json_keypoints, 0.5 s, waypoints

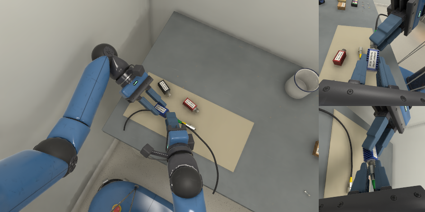R 465 67 117, 68 51 -53, 50 21 84, 17. L 484 119 104, -16 -89 -43, -98 18 0, 24. Base. Camera 268 3 871, 27 14 -95, 48 -88 0
{"right": {"points": [383.3, 5.5, 180.6, 455.4, 63.1, 101.6, 473.8, 71.0, 132.8]}, "left": {"points": [502.8, 225.9, 155.1, 461.8, 123.2, 103.5, 505.3, 115.4, 103.5]}, "base": [0.0, 0.0, 0.000]}

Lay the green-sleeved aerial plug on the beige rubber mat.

{"right": {"points": [371.7, -6.4, 145.6, 461.8, 61.1, 103.0, 463.5, 67.8, 121.9]}, "left": {"points": [502.7, 227.1, 154.6, 474.0, 121.8, 103.7, 493.6, 118.3, 103.7]}, "base": [0.1, -0.1, 0.000]}
